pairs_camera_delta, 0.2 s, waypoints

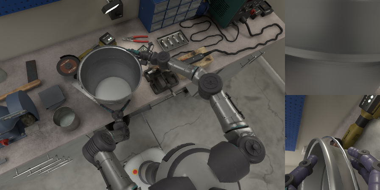R -57 -202 822, -87 -31 38, 36 12 93, 36, tips 0 -24 97, 8 23 97, -8 24 97. L -135 31 869, -22 -88 42, 97 -15 18, 83, tips 0 69 83, 8 -71 81, -8 -69 84. Camera 947, 11 -37 -92

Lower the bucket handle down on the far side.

R: position x=+0 y=-1 z=+1 rotation rx=-0.4 ry=-0.2 rz=+0.4 grip=-1 index index_x=+0 index_y=+0 index_z=+0 middle middle_x=+0 middle_y=-1 middle_z=+0 | L: position x=+0 y=-1 z=+0 thumb thumb_x=+0 thumb_y=-1 thumb_z=+1 index index_x=+0 index_y=+1 index_z=+1 middle middle_x=+0 middle_y=+1 middle_z=+1
